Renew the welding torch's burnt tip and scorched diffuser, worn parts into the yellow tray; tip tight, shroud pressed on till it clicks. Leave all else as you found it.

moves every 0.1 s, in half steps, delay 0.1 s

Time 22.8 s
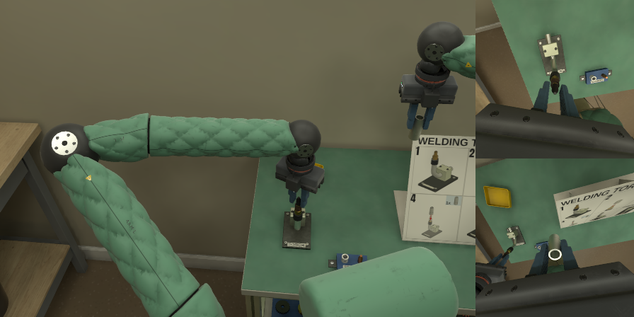C543 R595673454500600500599500487024e694639378 L524720439500600500571500430021e401650418

L501496497500612500500e498544530
L501498497500610500500e500540529
L501498497500610500500
L501498497500612500500e502542528
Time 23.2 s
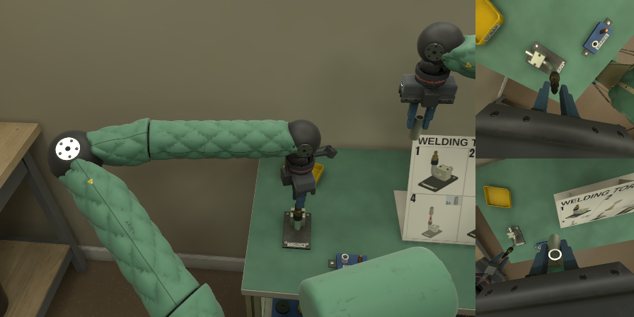C543 R595673454500600500599500487024e694639378 L524720439500600500496500400021e399659423

L499498498500608500500
L501498497500612500500e501538523
L499498498500612500500
L502498499500612500500e504538524
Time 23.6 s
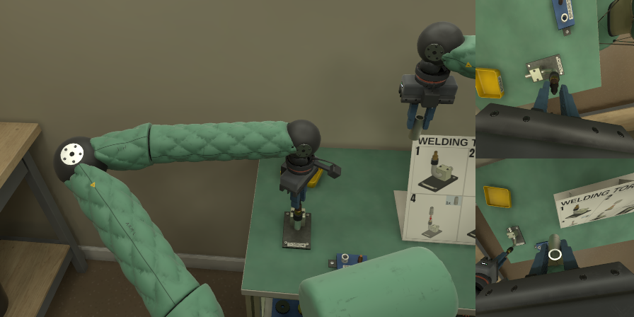C543 R595673454500600500599500487024e694639378 L524720439500600500425500434021e399666427

L501498497500612500500
L501498497500610500500e504536521
L499498498500610500500
L501498497502612499500e503538519
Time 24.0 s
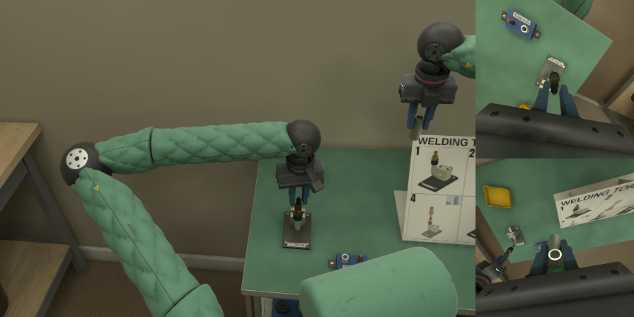C543 R595673454500600500599500487024e694639378 L524720439500600499400500509021e399674431

L501498497502612499500
L501498497500612500500e505534518
L501498497500608500500
L501498497500574500500
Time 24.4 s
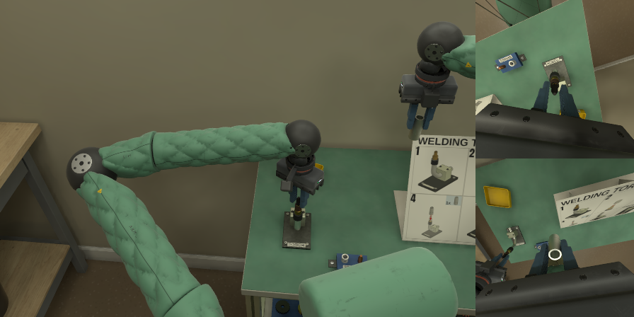C543 R595673454500600500599500487024e694639378 L524720439500600500431500573021e400679434

L501498497500530500500
hold
L499496498500500500479
hold
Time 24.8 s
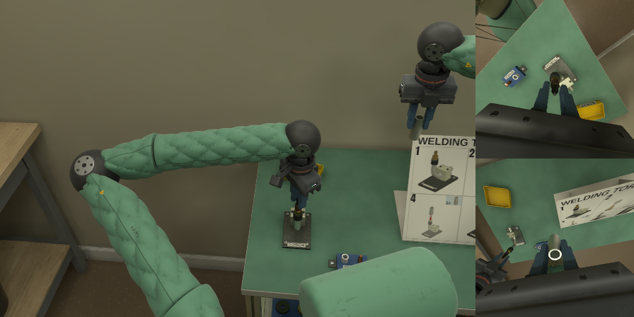C543 R595673454500600500599500487024e694639378 L524720439500600500450500587021e400682435

hold
hold
L502498499500496500500
L502498499500464500500e503488498
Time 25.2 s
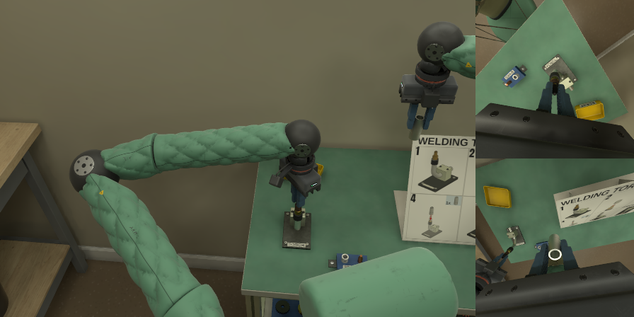C543 R595673454500600500599500487024e694639378 L524720439500600500450500586011e400682435

L502498499500420500500
L501498497500394500500e499472488
L501498497501388502500
L502498499501386502500e502468489
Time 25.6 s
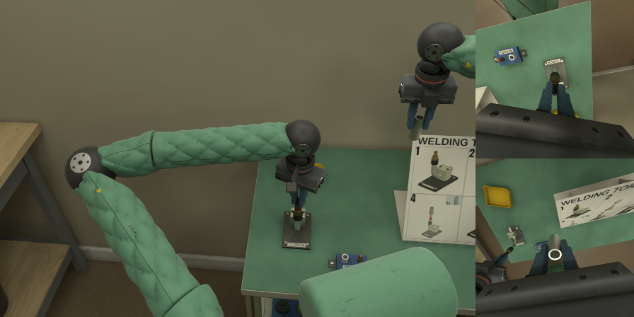C543 R595673454500600500599500487024e694639378 L524720439500600500410500544011e399677433

L500498500500390500500
L500498500500388500500e500470486
L499498498500390500500
L499498498501388502500e503466486
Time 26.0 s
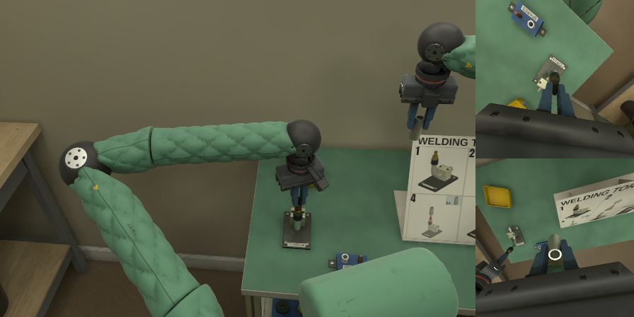C543 R595673454500600500599500487024e694639378 L524720439500600500411500455011e399669429

L499498498501386502500
L499496498500388500500e504466485
L499496498500390500500
L498496497501390502500e507466486
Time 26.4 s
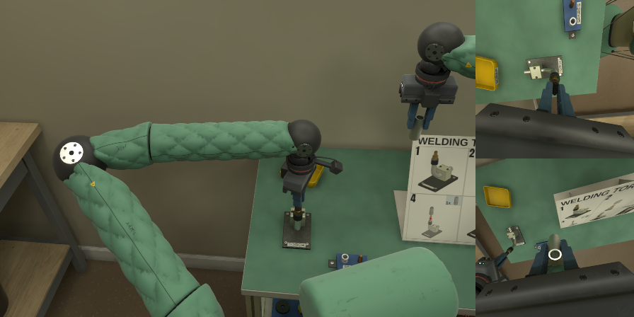C543 R595673454500600500599500487024e694639378 L524720439500600500473500404011e399661425

L498496497500390500500e508464483
L498496497500390500500
L498496497498390501500e511464483
L498496497498386501500
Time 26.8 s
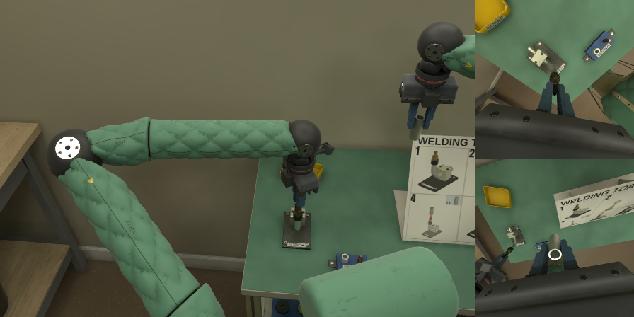C543 R595673454500600500599500487024e694639378 L524720439500600500552500414011e400653420

L498496497500388500500e513460480
L498496497500390500500
L498496494498390501500e517456479
L499496496498388501500
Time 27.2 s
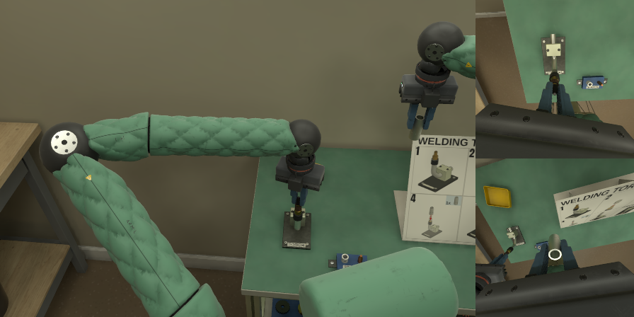C543 R595673454500600500599500487024e694639378 L524720439500600500596500470011e401646416

L499496496498390501500e522454476
L499496496500390500500
L499496496500388500500e527450472
L499496496500390500500
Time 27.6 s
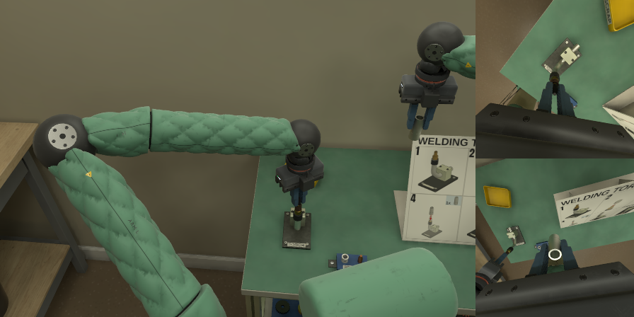C543 R595673454500600500599500487024e694639378 L524720439500600500581500559011e406633407

L501496494500390500500e535446470
L501496494498388501500
L502496496500390500500e543442464
L501496497500426500500
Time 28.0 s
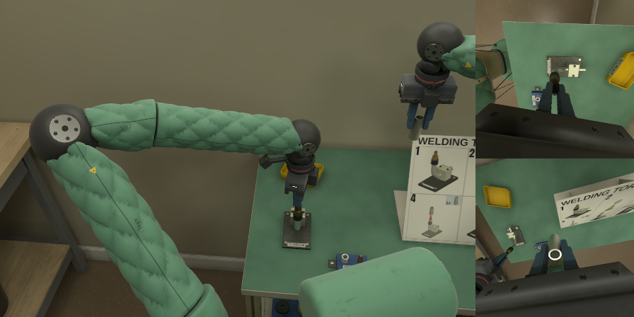C543 R595673454500600500599500487024e694639379 L524720439500600500523500597011e410624401

R501496497 L501496497500468500500
hold
hold
L501496497500502500510
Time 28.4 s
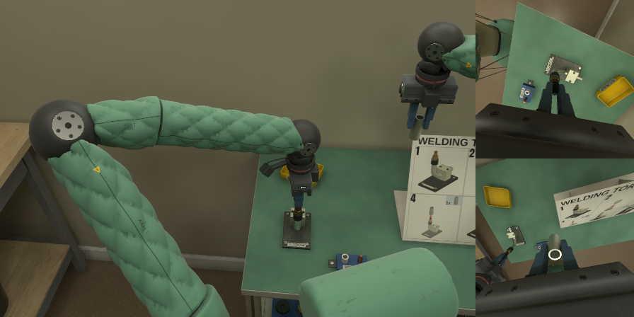C543 R595673455500600500599500487024e693639379 L524720439500600500499500600011e414619396

hold
hold
hold
L501498497500502500500
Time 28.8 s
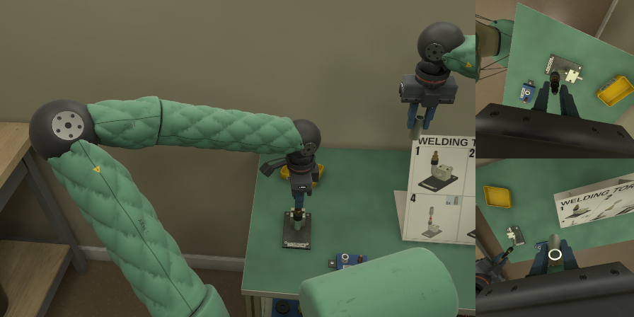C543 R595673454500600500599500487024e694639378 L524719439500600500500500600021e414619396

L501498497500536500500
L499498498500580500500e478546543
L497500499500606500500
L499498498500612500500e475560553
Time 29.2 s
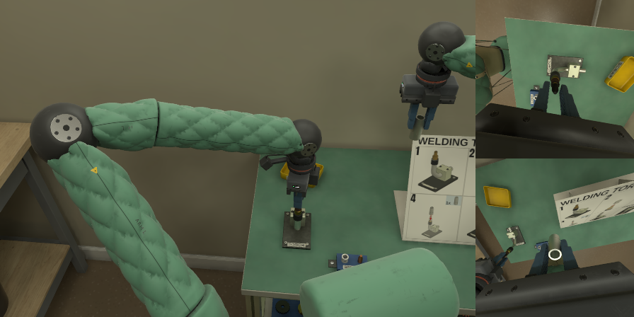C543 R595673454500600500599500487024e693639379 L524719439500600500547500588021e409627403

L499498498500612500500
L501498497500614500500e482556545
L501498497500612500500
L501496497500612500500e486552540
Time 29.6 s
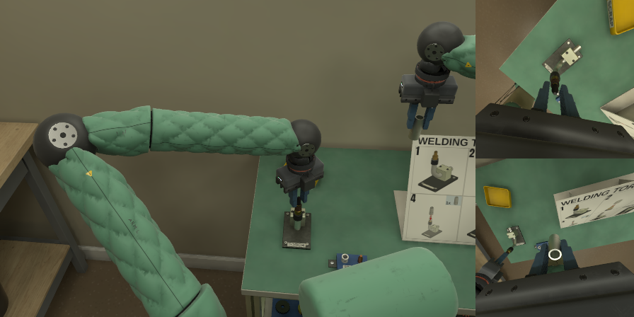C543 R595673454500600500599500487024e694639378 L524719439500600500596500526021e404638411

L501498497500614500500
L499498498500614500500e493548536
L499500498498612501500
L501498497500612500500e498546533
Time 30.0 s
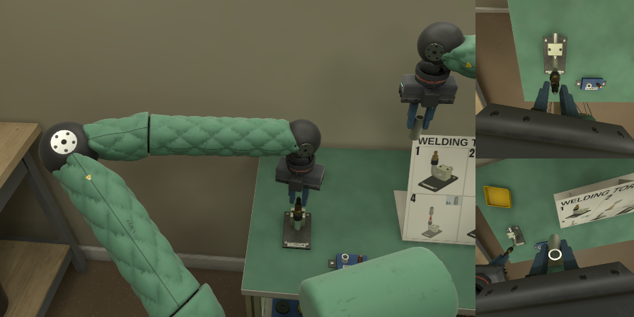C543 R595673454500600500599500487024e694639379 L524719439500600500585500447021e401648417

L501498497500612500500
L501496497500612500500e497542528
L501498497500612500500
L501498497500612500500e499540527
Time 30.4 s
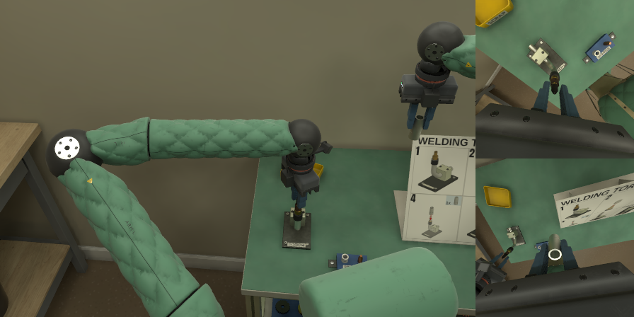C543 R595673454500600500599500487024e694639378 L524719439500600500518500402021e400657422

L499500498500610500500
L499498498500610500500e499540524
L501498497500610500500
L501496497500612500500e504538524
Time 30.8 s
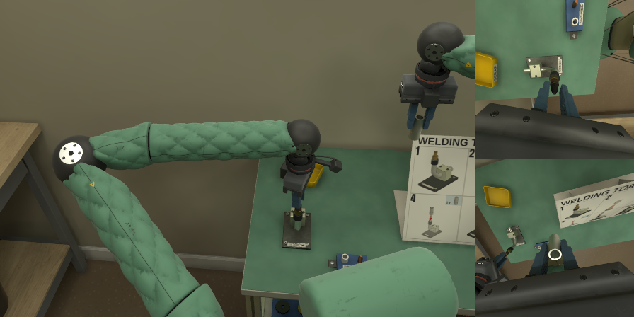C543 R595673454500600500599500487024e694639378 L524719439500600500441500419021e399665426

L501498497500614500500
L501498497500610500500e503538522
L501498497500612500500
L501498497500612500500e504536521
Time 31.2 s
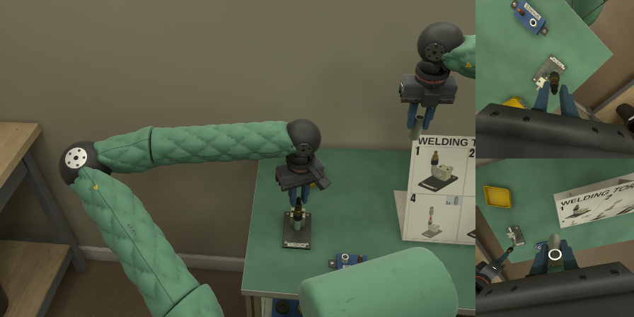C543 R595673454500600500599500487024e694639378 L524719439500600500401500488021e399672430

L499498498500614500500
L499498498502610499500e505536518
L502498499502612499500
L501498497500608500500e508534519
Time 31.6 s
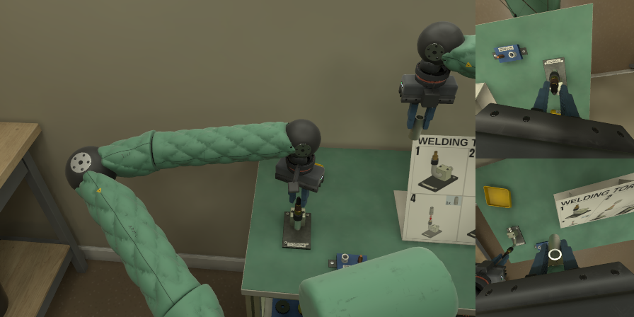C543 R595673454500600500599500487024e694639378 L524719439500600500424500565021e400679434

L501498497500576500500
L501498497500532500500
L501498497500506500500
L501498497500500500479
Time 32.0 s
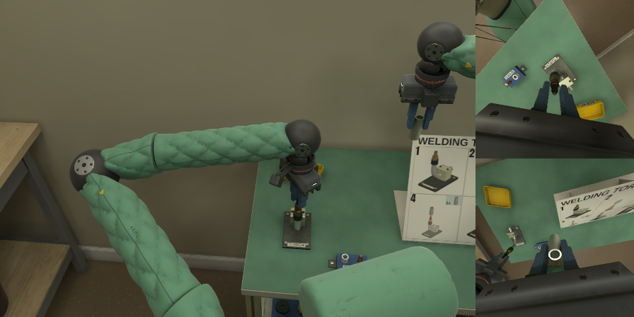C543 R595673454500600500599500487024e694639378 L524720439500600500451500587021e400682435

hold
hold
hold
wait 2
L501496497
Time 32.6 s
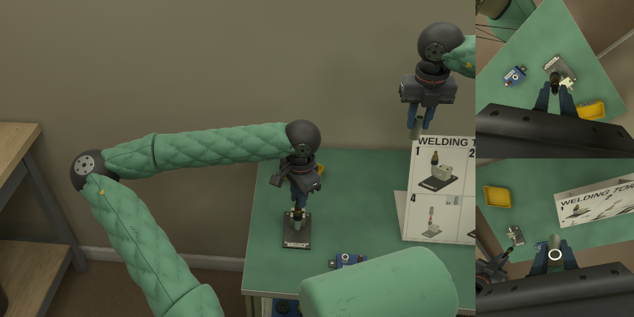C543 R595673454500600500599500487024e694639378 L524720439500600500450500587011e400682435

hold
L501496497500498500500
L501496497500464500500
L501496497500420500500e500482493
L501496497500394500500
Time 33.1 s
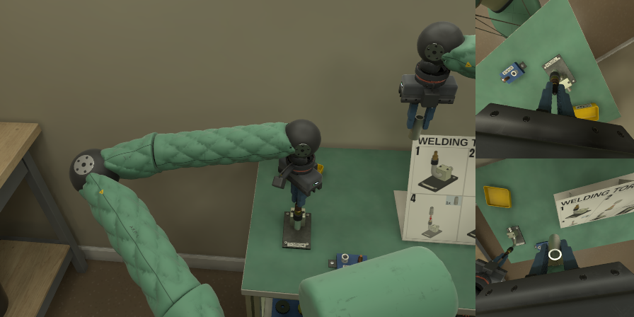C543 R595673454500600500599500487024e694639378 L524720439500600500428500569011e400680434

L501496497500390500500e498470487
L501496497500388500500
L499496498500388500500e503468486
L499496498500388500500
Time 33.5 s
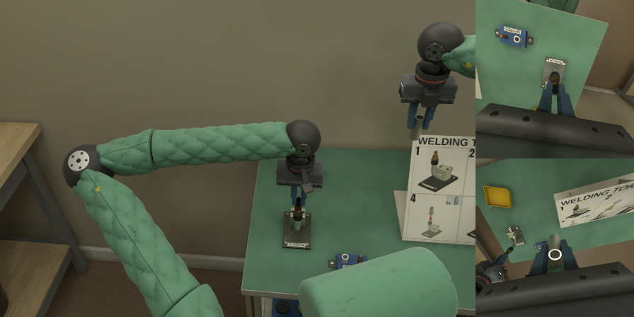C543 R595673454500600500599500487024e694639378 L524720439500600500400500506011e399675432

L499496498500388500500e506468487
L499496498500390500500
L499496498500388500500e507466486
L499496498500388500500
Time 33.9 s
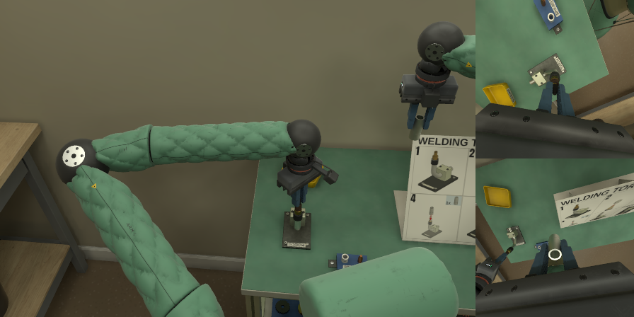C543 R595673454500600500599500487024e694639378 L524719439500600500428500431011e399667428

L499496498500388500500e507466486
L499496498500390500500
L498496497500388500500e508464483
L498496497500388500500
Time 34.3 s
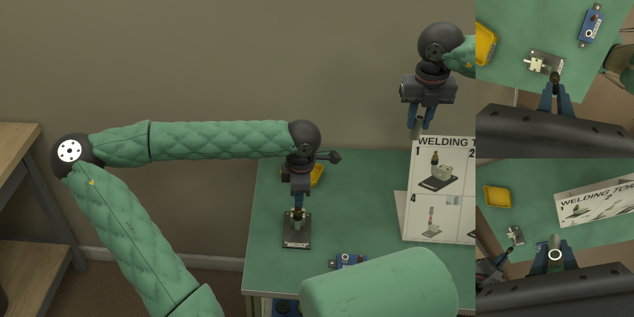C543 R595673454500600500599500487024e694639378 L524719439500600500513500401011e400657423

L498496497500390500500e509464482
L498496497498388501500
L498496497500390500500e514460481
L499496496500386500500
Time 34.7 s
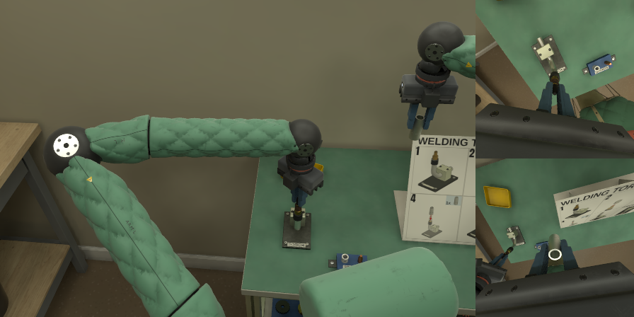C543 R595673454500600500599500487024e694639378 L524719439500600500575500434011e400651419

L499496496500388500500e517458479
L499496496500388500500
L499496496498390501500e521456477
L499496496500390500500
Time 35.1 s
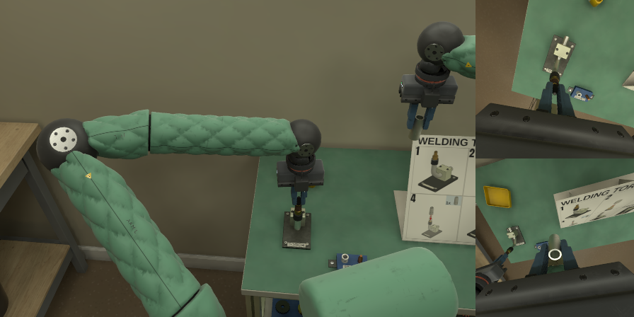C543 R595673454500600500599500487024e694639378 L524719439500600500598500519011e404639411

L499496496500388500500e524448472
L499496496500390500500
L499496496500388500500e532446469
L499496496500390500500
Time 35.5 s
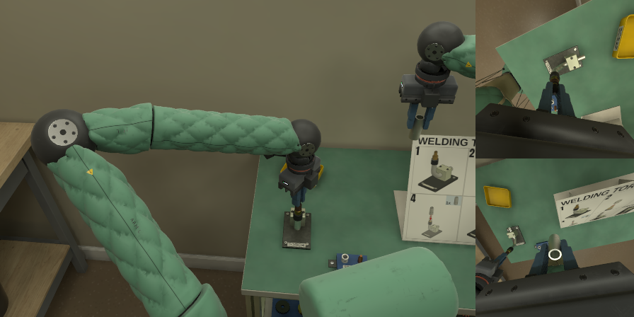C543 R595673454500600500599500487024e694639378 L524719439500600500552500586011e408628404

L501496497500392500500e542444465
L501496497500426500500
L501496497500470500500
hold
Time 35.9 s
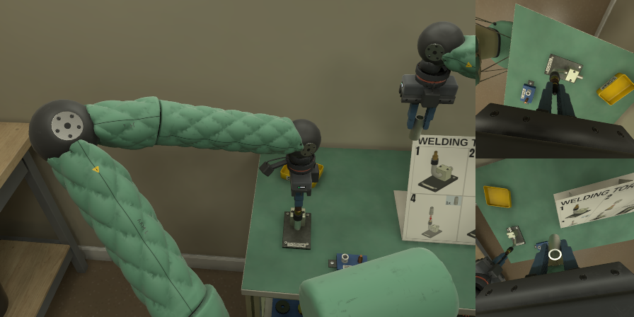C543 R595673454500600500599500487024e694639379 L524719439500600500500500600011e413620397

hold
L501496497500500500510
hold
hold
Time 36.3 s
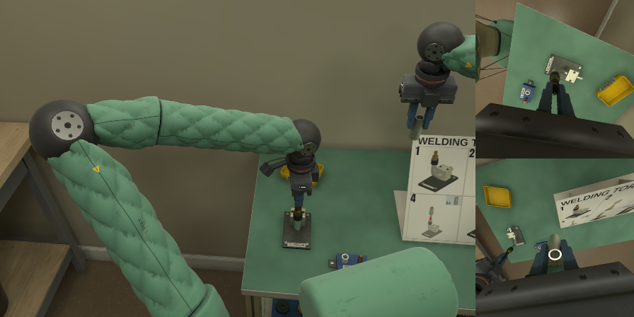C543 R595673454500600500599500487024e694639379 L524719439500600500500500600020e413620397

hold
L499496498500504500500
L499498498500538500500
L499498498500580500500e478546543
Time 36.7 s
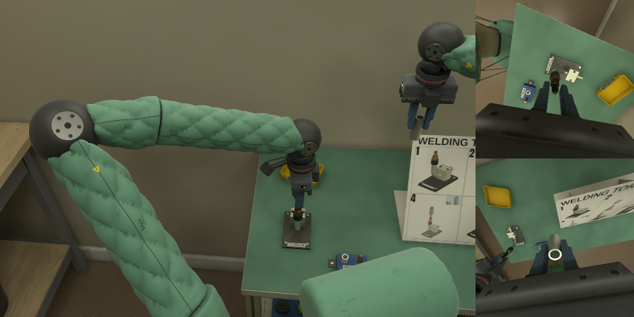C543 R595673454500600500599500487024e694639379 L524719439500600500511500599021e412621399

L497500499500604500500
L499498498500610500500e475560550
L499498496500614500500
L501498497500610500500e484554544
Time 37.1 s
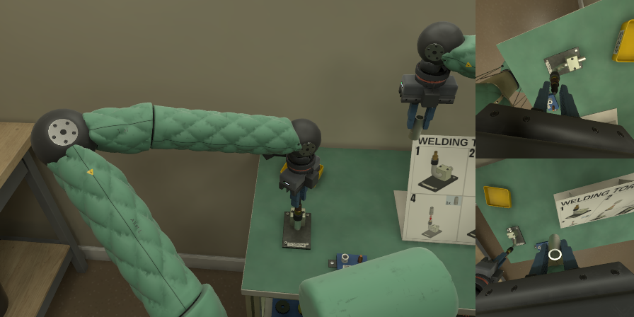C543 R595673455500600500599500487024e693639379 L524719439500600500579500561021e406633407

L501498497500610500500
L501498497500610500500e488552539
L499498498500612500500
L499498498500612500500e493548536
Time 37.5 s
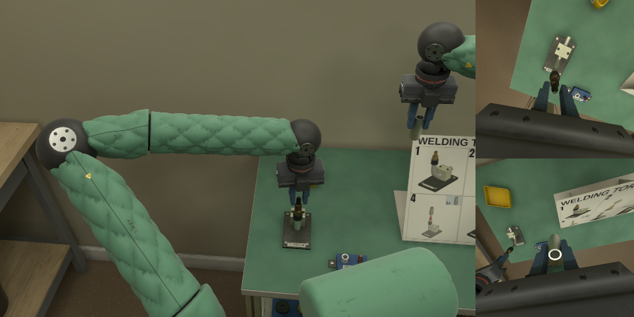C543 R595673454500600500599500487024e694639378 L524719439500600500599500485021e402644414

L499498498498612501500
L501498497500610500500e498544533
L501500497500610500500
L501498497500612500500e498542530
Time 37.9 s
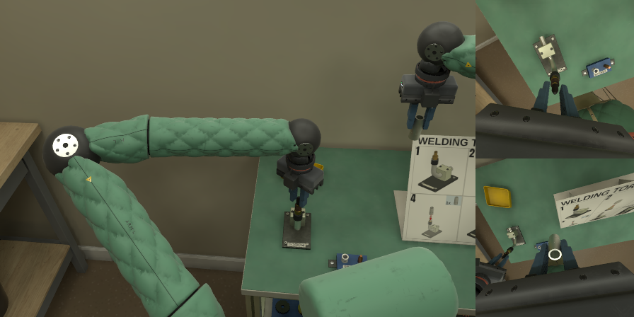C543 R595673454500600500599500487024e694639378 L524719439500600500556500417021e400653420

L501498497500610500500
L501496497500612500500e500540526
L501498497500610500500
L501498497500612500500e502540525
